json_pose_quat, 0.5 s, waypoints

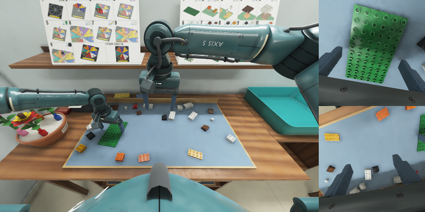R 392 -1 260, 1 0 -100, 9 100 0, 78. L 453 252 46, 0 0 -100, 17 99 0, 110. Base. Head 0 42. Camera 113 0 513, 74 0 -67, 0 -100 0
{"right": {"position": [0.392, -0.001, 0.260], "rotation": [0.003, 0.044, 0.999, 0.001], "gripper": 0.078}, "left": {"position": [0.453, 0.252, 0.046], "rotation": [0.002, 0.086, 0.996, -0.001], "gripper": 0.110}, "base": [0.000, 0.000, 0.000], "head": [0.000, 0.732]}

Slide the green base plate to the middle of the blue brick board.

{"right": {"position": [0.351, -0.125, 0.108], "rotation": [0.002, 0.134, 0.991, 0.001], "gripper": 0.061}, "left": {"position": [0.454, 0.251, 0.043], "rotation": [0.004, 0.085, 0.996, -0.001]}, "head": [0.002, 0.732]}
